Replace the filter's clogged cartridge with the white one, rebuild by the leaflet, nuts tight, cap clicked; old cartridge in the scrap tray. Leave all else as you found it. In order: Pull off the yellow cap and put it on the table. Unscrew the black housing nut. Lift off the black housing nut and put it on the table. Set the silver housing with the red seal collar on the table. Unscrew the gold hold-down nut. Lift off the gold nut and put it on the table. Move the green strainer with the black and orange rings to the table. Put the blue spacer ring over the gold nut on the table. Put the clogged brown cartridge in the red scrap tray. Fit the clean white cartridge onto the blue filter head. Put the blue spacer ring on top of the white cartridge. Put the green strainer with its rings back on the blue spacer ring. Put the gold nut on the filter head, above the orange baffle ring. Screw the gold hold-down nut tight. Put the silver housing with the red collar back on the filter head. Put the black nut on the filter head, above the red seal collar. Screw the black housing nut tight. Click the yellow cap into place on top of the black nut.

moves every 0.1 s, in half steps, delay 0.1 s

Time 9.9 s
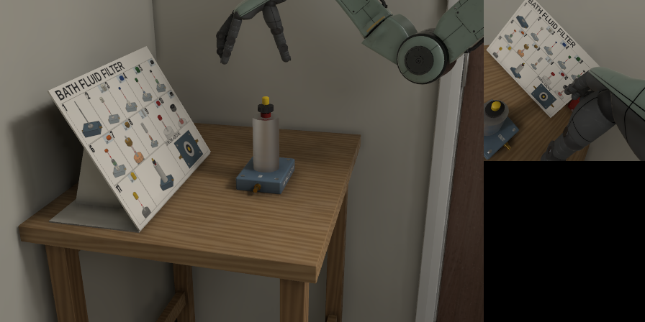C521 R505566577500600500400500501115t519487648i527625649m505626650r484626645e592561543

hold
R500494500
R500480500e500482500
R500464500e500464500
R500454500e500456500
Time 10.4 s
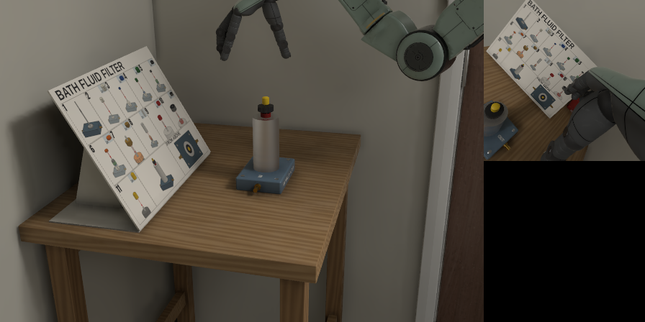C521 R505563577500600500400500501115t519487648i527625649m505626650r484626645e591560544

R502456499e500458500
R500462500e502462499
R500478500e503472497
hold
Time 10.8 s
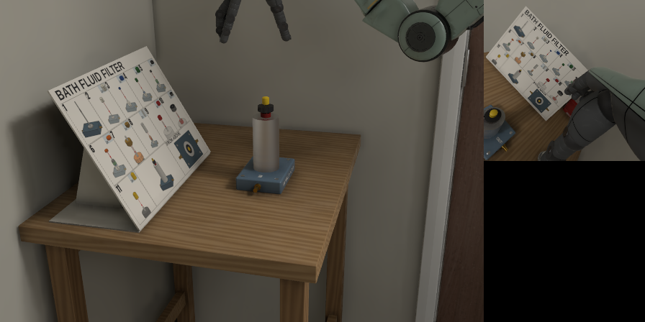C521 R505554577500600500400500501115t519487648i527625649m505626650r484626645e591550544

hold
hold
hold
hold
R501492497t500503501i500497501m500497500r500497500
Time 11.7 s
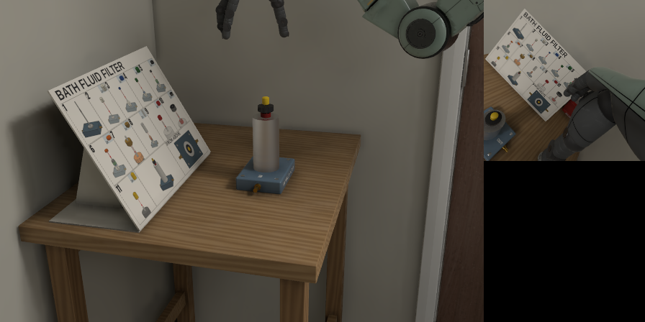C521 R505552576500600500400500502106t520494649i527618651m505619650r484619645e591549543

R505502473500508500500t500510500i500490500m500489500r500490500
R505508466500510500500t500511500i500490500m500489500r500489500
R506514462500512500500t500511500i500490500m500489500r500489500
R506518458500512500500t500511500i500490500m500489500r500489500
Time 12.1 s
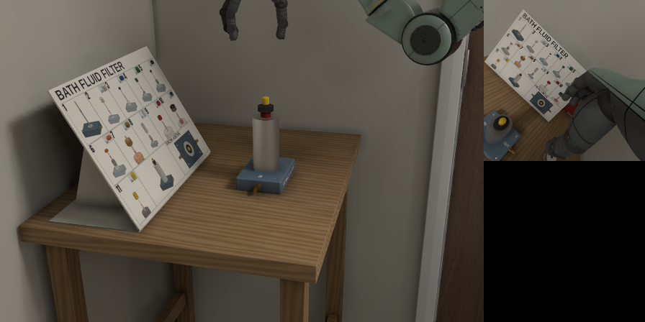C521 R506552570500600500400500508079t520507649i527605650m505605650r484606645e592552539

R506522458499512498500t500510500i500490500m500489500r500490500
R506524458499512498500t500509500i500490500m500489500r500490500
R507526459500512500500t500509500i500490500m500490500r500489500
R507530459500512500500t500509500m500495500r500494500
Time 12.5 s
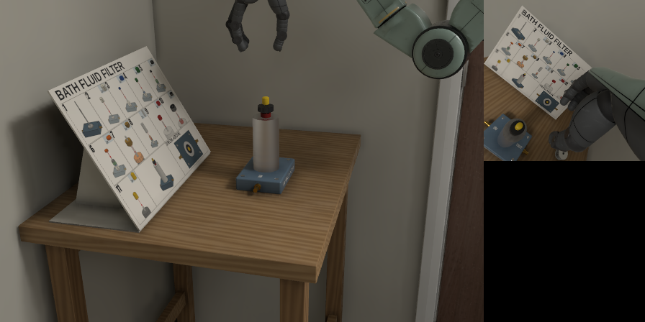C521 R508557561500600500402500518052t520520649i527592650m505591650r484592645e596557531

R506532462500510500500t500508500i500493500m500495500r500495500
R505530466500510500500t500503500m500496500r500496500
R505530473500508500500m500499500r500497500
R504528480500506500500t500507498i500495498m500498499
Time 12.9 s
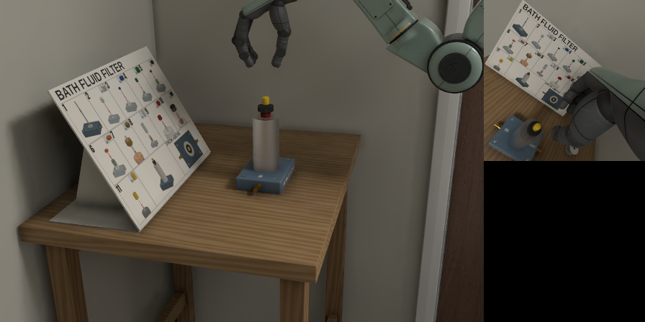C521 R509564552500600500404500527035t520529649i527582650m505583650r484584645e601562524

R501524485500504500500t500502500i500500499m500499500
R501520491
R501516496500502500500
hold
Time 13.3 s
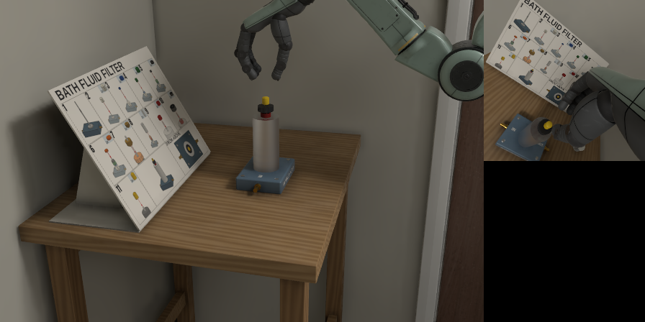C521 R510569549500600500405500530031t519531649i527581649m505582650r484582645e604564521

hold
R500500500
hold
R502502499t500502500m500498500r500498500
R503516497t500504500i500497501m500496500r500496500
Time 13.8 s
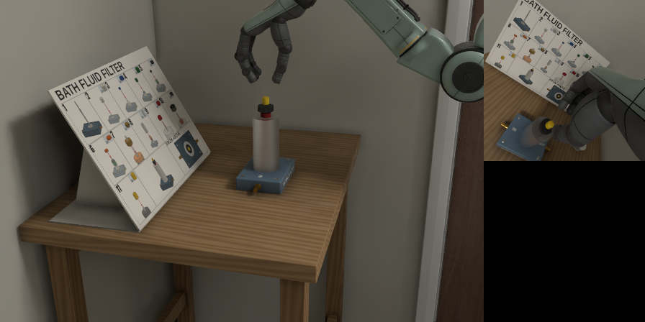C521 R510570548500600500405500530032t519531649i527581649m505582650r484582645e605564520

R504532494
R504542494t500502500i500501500m500499500
R502544499t500507499i500498499m500498500
R500536500t500501500i500498500m500499500
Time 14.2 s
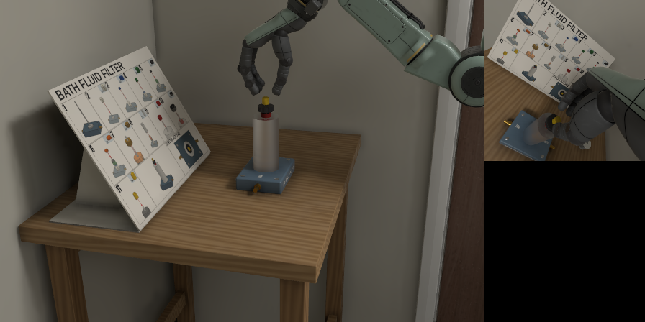C521 R511578547500600500405500530025t520535649i527580650m505578650r484579645e608566519

R500522500t500499500i500498500
R500512500
hold
hold
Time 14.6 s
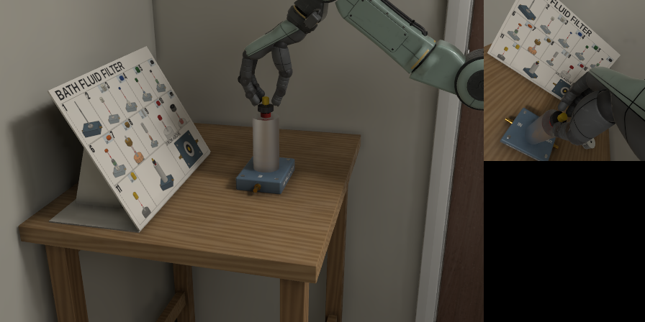C521 R510582548500600500405500530023t519535649i527578650m505577650r484579645e611568518

Rt500502500i500499500m500498500r500498500
Rt500505500i500496500m500495500r500495500
Ri500496500m500495500r500495500
Rt500505500i500495500m500495500r500495500
Rt500504500i500495500m500495500r500495500
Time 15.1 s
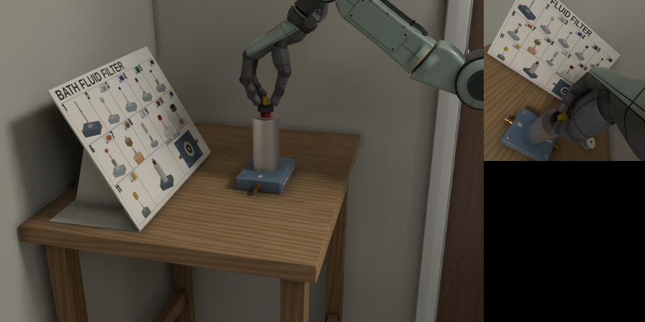C521 R510582548500600500405500530015t520539649i527574650m505572650r484574645e611568518

Rt500504500i500495500m500495500r500495500
Rt500504500i500495500m500495500r500495500
Rt499500500i500500499m500495500r500495500
Rt500504499i500497499m500499499r500495500
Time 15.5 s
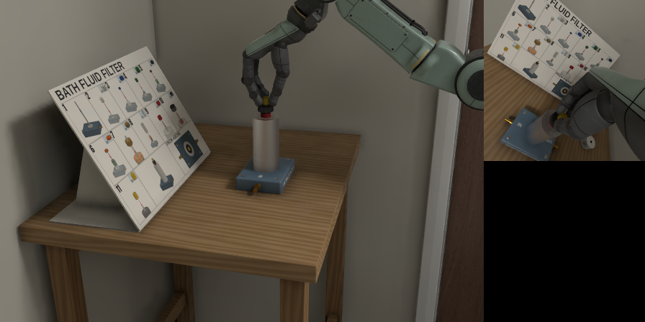C521 R510582548500600500405500530007t520542649i527570651m505567650r484567646e611568518

R502500499t501513496i500493498m500498498
Rt502517494i500490497m500497497
Rt501515495m500496498
Ri499490497m500495498r500499500
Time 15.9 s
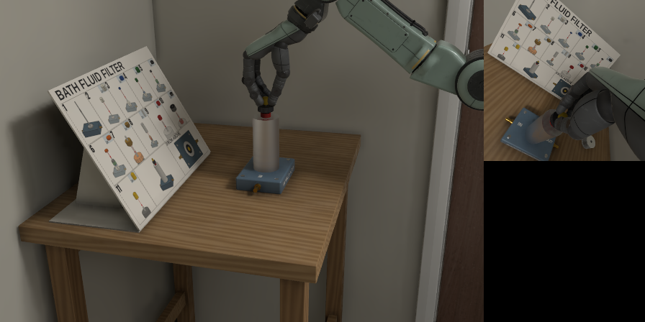C521 R511582547500600500405500530004t520545648i528569650m505567649r484563646e611568518

Rt501514495
Rt501515495m501495498
Ri499490496
hold
R500496500t502516494i499489496
R500484500
R500470500
R501460497t501516494m500494497
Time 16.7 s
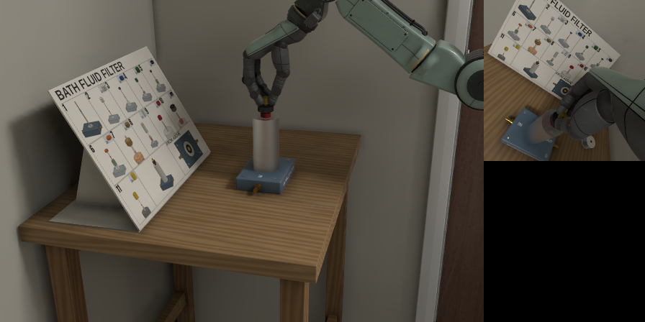C521 R510581548500600500405500530004t520545648i527569650m505567650r484562646e611567518

R503460490i499488496
R503474473
R504496456
R505524437
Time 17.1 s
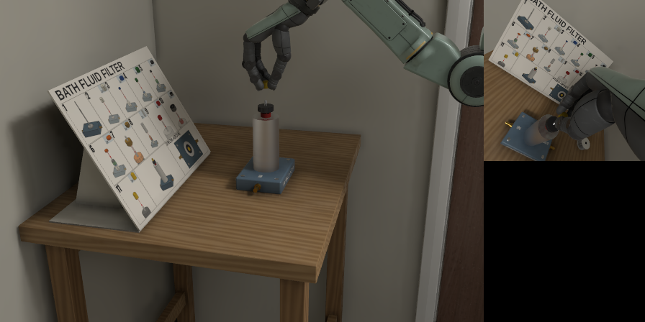C521 R511573545500600500405500531003t520546648i527569650m505566649r484562646e608566518

R508544425t502517494i500487495
R511560422500502500500t502518494
R510568426t502519493i499486494m501494497
R508574432i499487495
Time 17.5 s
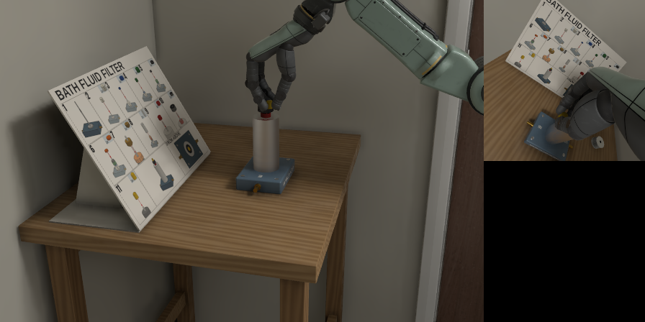C521 R513582529500600500405500531003t520546648i528569650m505566649r484562646e615570511

R507578436
R507584442
R506588451498502501500
R505592460
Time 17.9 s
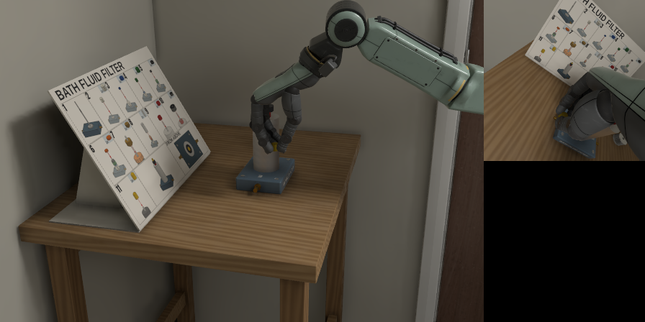C521 R514600515500600501405500531002t520546648i528568650m505566649r484562646e625573506

R503592467
R504580480
R501562491
R501540496
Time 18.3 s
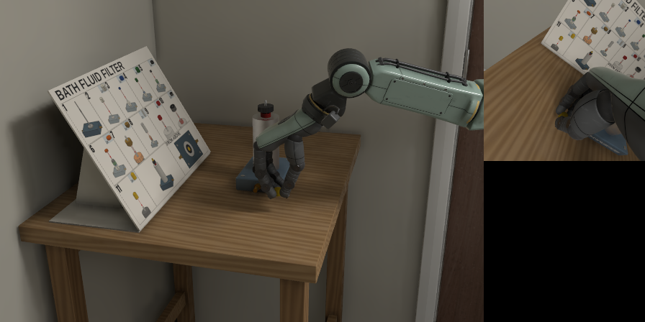C521 R515619508501600500405501532002t520546648i528568650m505566649r484562646e630574504

R500522500t502514495i499490496m501495498
R500510500t500505499i499497499m500498500
R500504500t500499500i500501500m500501500
Rr500501500
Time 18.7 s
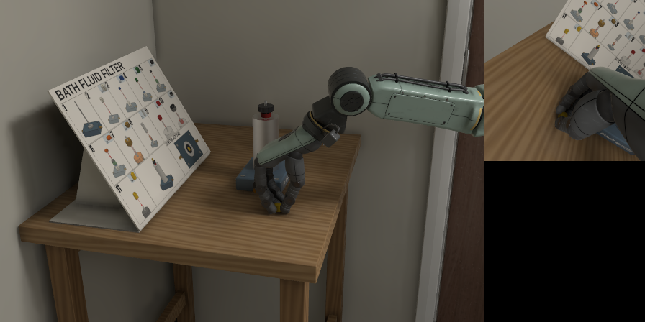C521 R515625507500600500405500532004t519545648i528569650m505567650r484562646e631574504

R501504502i500501500r500502500
Rt500500499m500501500r500502500
R500504500t500498500i500503500m500503500r500504500
Rt500493500i500508500m500509500r500508500
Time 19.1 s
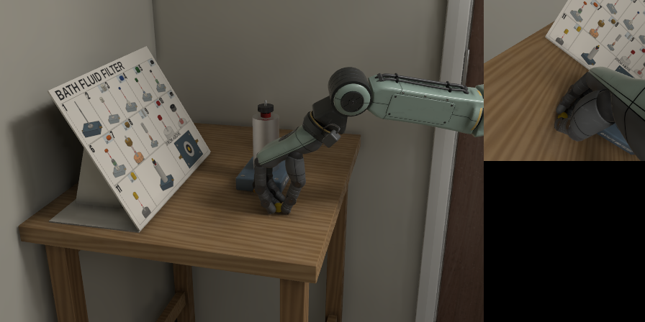C521 R515625507500600500405500532007t519543648i528570650m505568650r484564645e631574504

Rt500488500i500512500m500513499r500514500
Rt500487500i499512500m500509500
Rt500489500i499510500m500503500r500508500
Rt500492501i499507501m500500501r500504500
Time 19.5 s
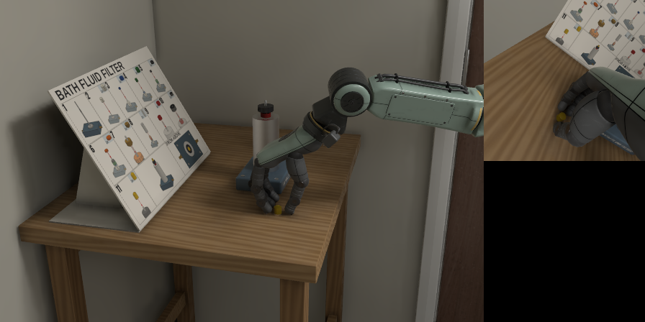C521 R515625507500600500405500532027t519534648i528580649m505580649r484577645e631574504

R500490500t500491500i499509500m500504500r500506500
R500470500t500489500i499511500m500508500r500507500
R499444503t500497500i500503500m500506500
R500422506t500503501i501497501r500503500
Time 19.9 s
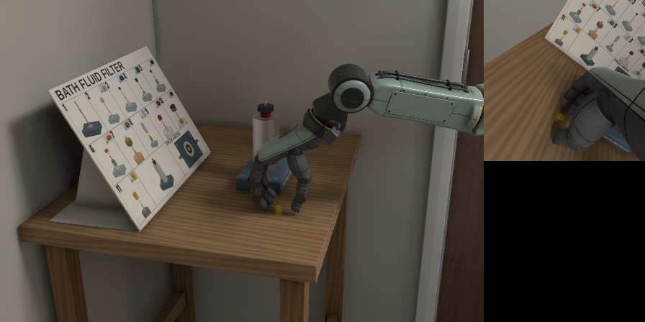C521 R515623507500600500405500532046t519522648i526591649m505584650r484584645e631574504

R499410515i501494500
R498406524
R496408537497500499500
R495412546
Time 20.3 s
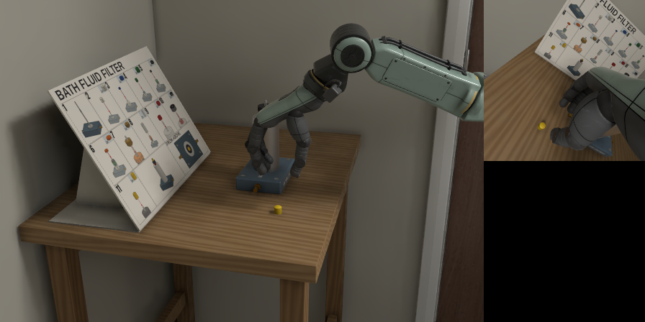C521 R515604510499600500405499532043t519525649i527587650m505587650r484587645e627573505

R494418557498500501500
R495424565496498501500
R494432574496498499500
R492442581496500499500
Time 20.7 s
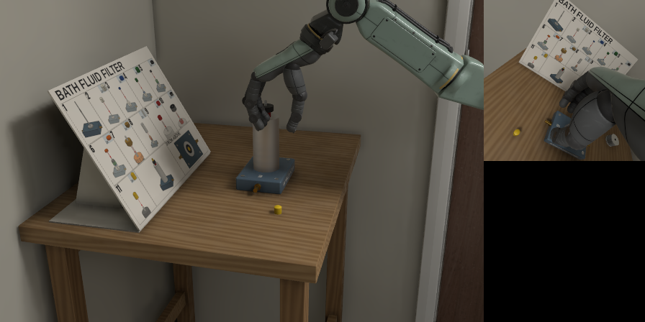C521 R514585522498600497405499531042t519525649i527587649m505587650r484587646e619571509

R492452586496500501500
R494464591496498501500
R493482589496498501500
R493502583496500501500
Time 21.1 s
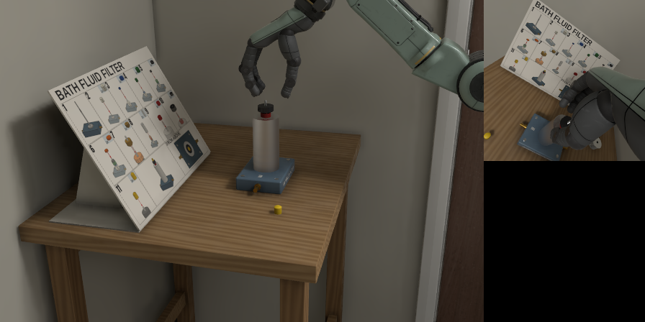C521 R512574541498600493405500530042t519525649i527587649m505587650r484587645e610567518

R495522565
R497540541498500501500
R498550520
R500552506
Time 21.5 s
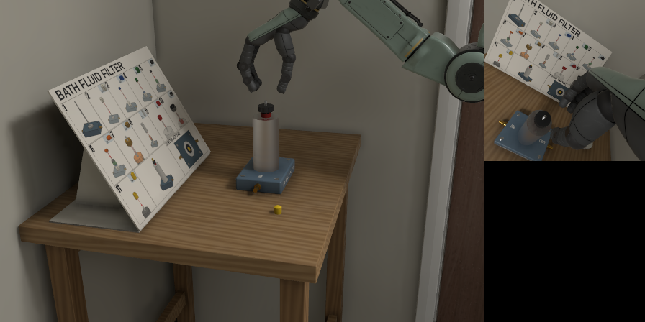C521 R511579556498599490405501530042t519525649i527587649m505587650r484587646e609566524

R501538502
R500516500
hold
hold
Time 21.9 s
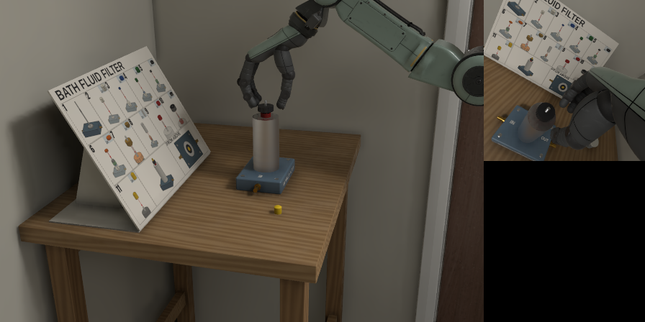C521 R511586557497599490405500530042t519525649i527587649m505587650r484587646e612567523

R525500491
R543500479
R520500447
R484500417
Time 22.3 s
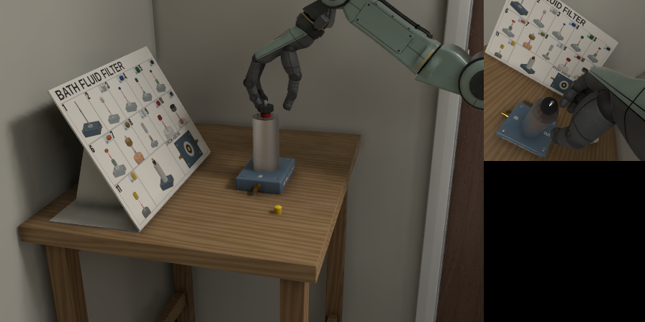C521 R516587555497600491405500530042t519525649i527587649m505587650r484587646e616569521

R468502395
R467504395i501488500m501498500
R455502439i500497500m502491498
R444500498m501498500r501493499
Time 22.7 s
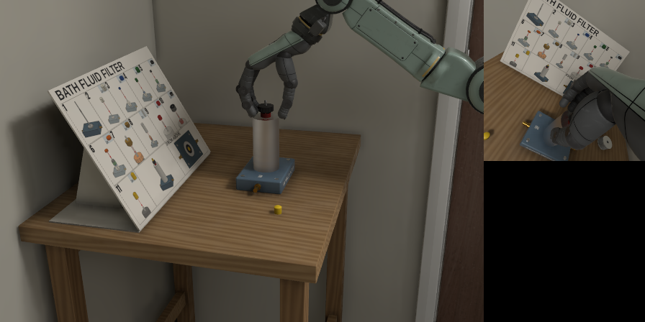C521 R510587536497600491405500531043t519525649i527587650m505589650r483593646e615570514

R470498555i500501500r500498500
R510500590i500501500
R532500599r500501500
R541498587
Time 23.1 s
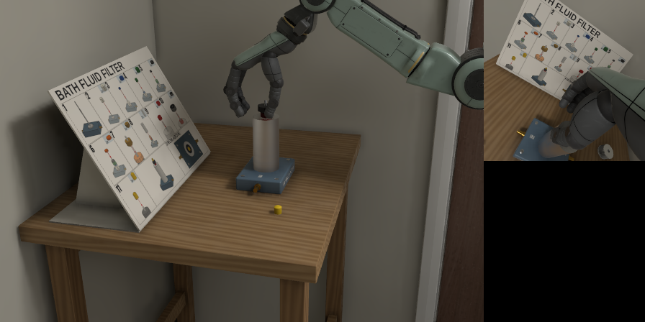C521 R505587545498600491405501530042t519525649i527586650m506587650r484587646e610567519

R552498547t494506499
R554502496
R520502448t500501500
R482500413
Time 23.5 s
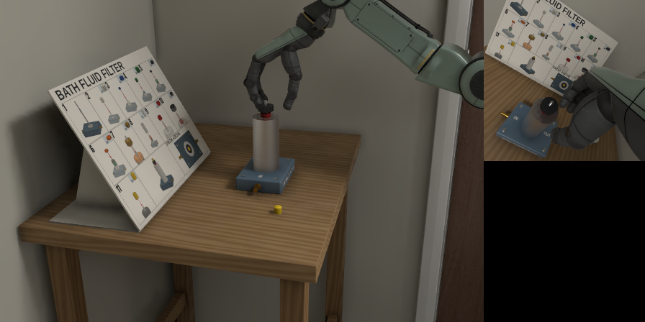C521 R516587555497599490405500530042t519525649i527586650m506587650r484588645e616569521

R469500392
R469502394i501490499m500498499
R455502437m500491498r500498500
R442500497i500499500m500498499r501492499
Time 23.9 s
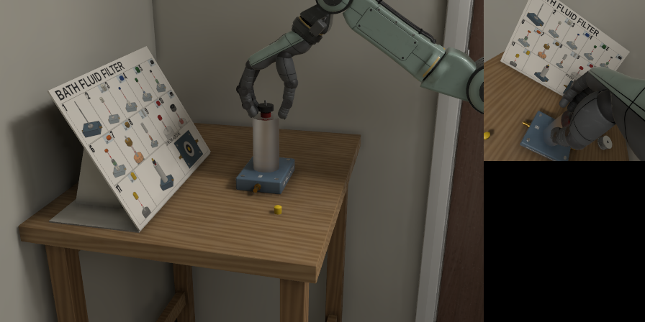C521 R510587536497600491405500531043t519526649i527587650m505588650r483594646e616570514

R468498555i500501500r500498500
R510500590m500501500
R534500598
R543498587
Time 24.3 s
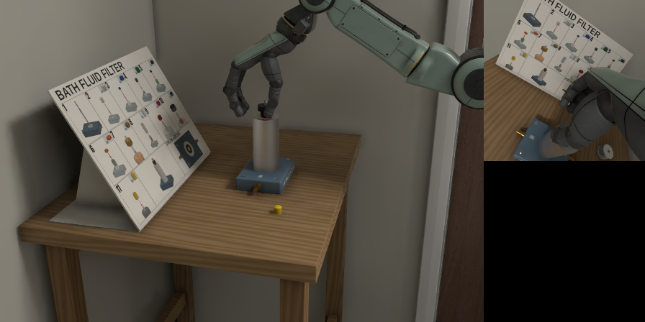C521 R505587545498600491405501530042t519526649i527586650m505586649r484587646e610567519

R551498550t493506499
R552502497t498503499
R520502447
R484500412t501500500
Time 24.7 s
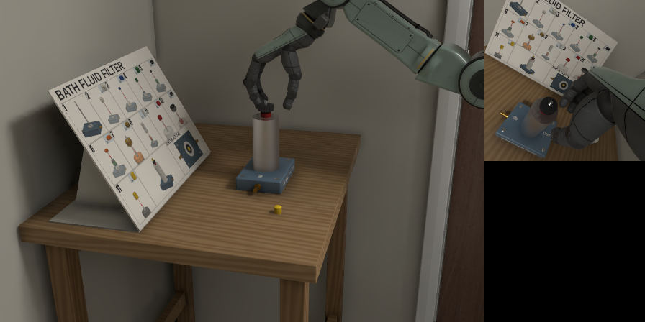C521 R516587555497599490405500530042t519526649i527587650m505587649r484587646e616569521

R469500392
R470502396i501489499
R455502439i500497500m501491499
R441500495m500498500r502493499
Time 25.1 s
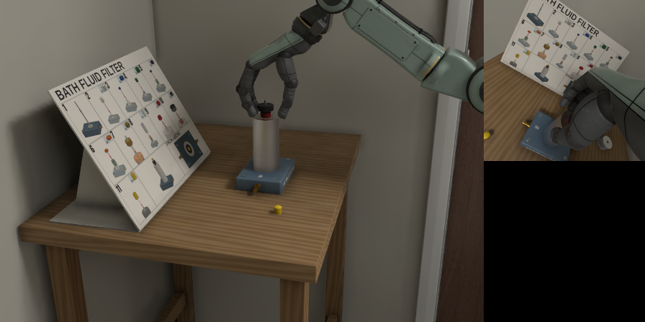C521 R510586537497600491405500531043t520526649i527587650m505589650r482594646e616570515

R470498553i500501500
R512502589i500501500
R534500598
R541498587r499500500
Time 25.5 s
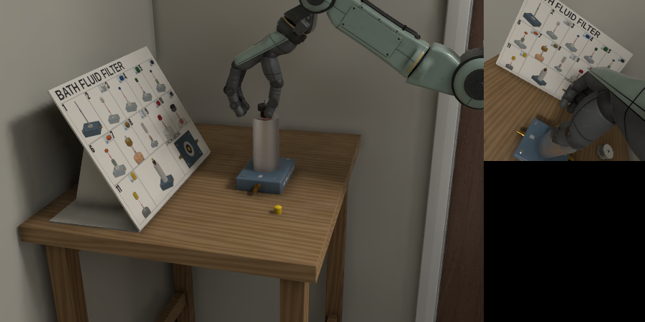C521 R505587545498600491405501530041t520526649i527586650m505586650r484587646e610567519

R551498548t493505499
R554502496
R520502448t500501500
R482498413
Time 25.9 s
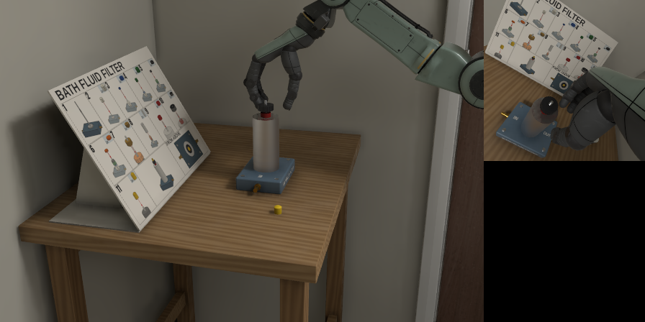C521 R516587555497599490405500530042t519526649i527587650m505587650r483587646e616569521

R468500390t501500500
R467502395i501489499
R455502439i500497500m502491498
R444500496m501498499r502493499
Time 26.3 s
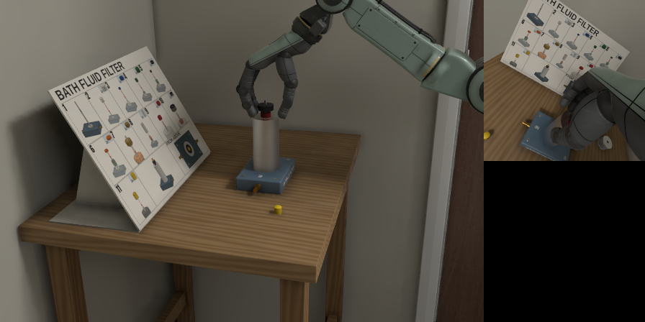C521 R510586537497600491405500531043t520526649i527587650m505588650r482593646e615570515

R470498553i500501500r501499500
R509500588m500501500
R534500598
R543498587
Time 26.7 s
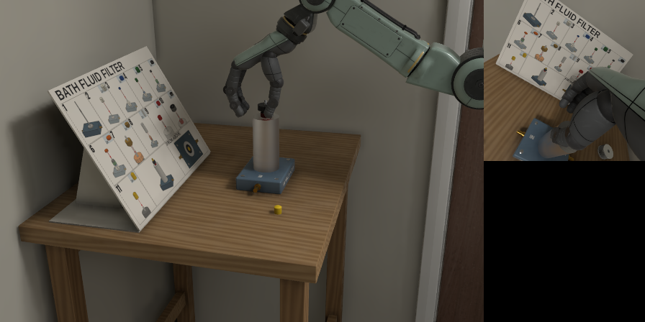C521 R505587545498600491405501530041t520526649i527586650m506586649r484587646e610567519

R551498548t493506499
R552502497
R520502448t500501500
R482500413
